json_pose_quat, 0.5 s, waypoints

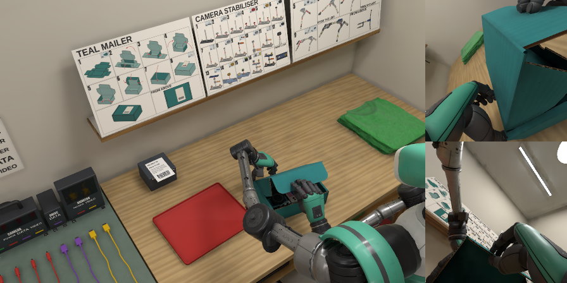R 452 58 1005, 100 0 -6, 6 0 100, 3, tips 15 38 125, 20 55 125, 4 57 126, -13 54 121, -27 54 109. L 613 86 911, 11 0 -99, -4 100 0, 64, tips 13 -8 124, 19 -86 126, 4 -88 125, -12 -89 122, -27 -90 109. Base. Camera -273 661 2019, 69 -29 -66, -40 -92 -2
{"right": {"position": [0.452, 0.058, 1.005], "rotation": [0.487, 0.515, 0.514, 0.483], "gripper": 0.003, "thumb": [0.015, 0.038, 0.125], "index": [0.020, 0.055, 0.125], "middle": [0.004, 0.057, 0.126], "ring": [-0.013, 0.054, 0.121], "little": [-0.027, 0.054, 0.109]}, "left": {"position": [0.613, 0.086, 0.911], "rotation": [0.055, -0.019, 0.998, 0.001], "gripper": 0.064, "thumb": [0.013, -0.008, 0.124], "index": [0.019, -0.086, 0.126], "middle": [0.004, -0.088, 0.125], "ring": [-0.012, -0.089, 0.122], "little": [-0.027, -0.090, 0.109]}, "base": [0.000, 0.000, 0.000]}

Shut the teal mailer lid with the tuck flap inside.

{"right": {"position": [0.463, 0.057, 0.988], "rotation": [0.464, 0.543, 0.531, 0.456], "gripper": 0.016, "thumb": [0.016, 0.028, 0.125], "index": [0.020, 0.065, 0.126], "middle": [0.003, 0.066, 0.126], "ring": [-0.013, 0.061, 0.122], "little": [-0.028, 0.065, 0.109]}, "left": {"position": [0.612, 0.087, 0.910], "rotation": [0.054, -0.017, 0.998, 0.001], "gripper": 0.068, "thumb": [0.015, -0.006, 0.124], "index": [0.021, -0.087, 0.126], "middle": [0.004, -0.089, 0.125], "ring": [-0.012, -0.089, 0.121], "little": [-0.028, -0.091, 0.109]}}
